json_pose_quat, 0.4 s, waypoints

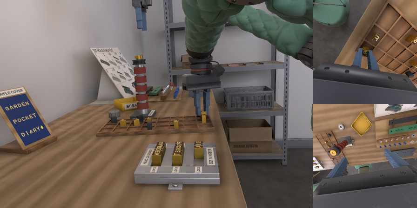R 766 -233 329, 0 0 -100, 0 -100 0, 110. L 558 22 31, 0 0 -100, 94 34 0, 17. Camera 610 861 234, 11 -97 -20, -99 -10 -7
{"right": {"position": [0.766, -0.233, 0.329], "rotation": [0.000, 1.000, 0.000, -0.001], "gripper": 0.110}, "left": {"position": [0.558, 0.022, 0.031], "rotation": [0.001, 0.573, 0.820, 0.002], "gripper": 0.017}}

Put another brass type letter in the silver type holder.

{"right": {"rotation": [0.001, 1.000, 0.000, 0.000]}, "left": {"position": [0.559, 0.025, 0.053], "rotation": [0.001, 0.573, 0.820, 0.001], "gripper": 0.000}}
